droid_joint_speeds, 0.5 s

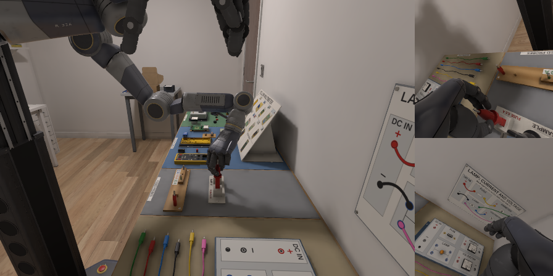R joints -39 102 59 101 -75 -101 -59, 489 -258 489, 0 0 -100, 100 0 0, 96, tips 15 -12 123, 21 106 124, 4 106 125, -13 107 122, -28 104 102. L joints 5 46 -13 45 43 -108 -114, 509 124 108, 0 0 -100, 55 83 0, 16, tips 15 -32 124, 24 -63 125, 6 -63 125, -10 -43 57, -22 -41 52. Torso joints 697. Base. Camera 548 -510 482, -11 92 -38, 99 12 0

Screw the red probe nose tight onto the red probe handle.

[0.00, 0.00, 0.00, -0.01, 0.00, 0.00, 0.00, 0.00, 0.000, 0.000, 0.000, 0.000, 0.000, 0.000, 0.000, 0.000, 0.000, 0.000, 0.000, 0.000, 0.000, 0.000, 0.000, -0.06, -0.81, 0.36, 1.19, -0.35, 0.81, 1.83, 0.79, 0.000, 0.005, 0.000, 0.000, -0.003, 0.000, 0.000, 0.000, 0.000, 0.000, 0.000, 0.007, 0.002, 0.004, 0.010, 0.000, 0.000, 0.000, 0.000]
